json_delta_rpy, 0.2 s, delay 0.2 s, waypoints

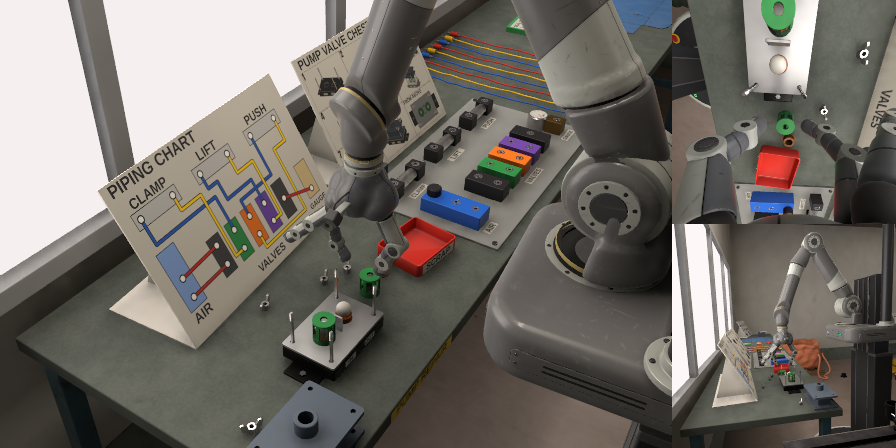R 430 -63 886, -1 1 -100, 100 -9 -1, 46, tips 0 -36 176, 30 125 157, 0 34 178, -30 120 161. Camera 7 796 1671, 39 -70 -60, -88 -48 0

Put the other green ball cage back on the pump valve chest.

{"arm": {"position": {"x": 0.5, "y": -35.3, "z": -33.9}, "rotation": {"roll": -0.3, "pitch": -0.2, "yaw": 0.5}, "thumb": {"thumb_x": 0.0, "thumb_y": 0.2, "thumb_z": -0.1}, "index": {"index_x": 0.0, "index_y": -1.9, "index_z": 1.3}, "middle": {"middle_x": 0.0, "middle_y": -1.3, "middle_z": -0.1}, "ring": {"ring_x": 0.0, "ring_y": 4.0, "ring_z": -3.8}}}
